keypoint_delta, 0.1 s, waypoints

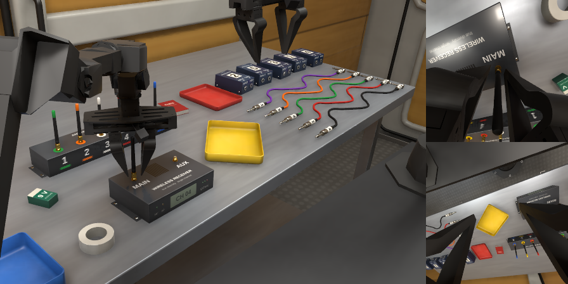R 103 185 699, 9 100 1, -74 7 -67, 66. L -119 392 649, 3 100 -2, -98 2 -22, 22. Camera 1305, 2 46 89, 100 -5 0

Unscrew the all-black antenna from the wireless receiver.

R500500500500500501500501501 L500500501507500525494500478
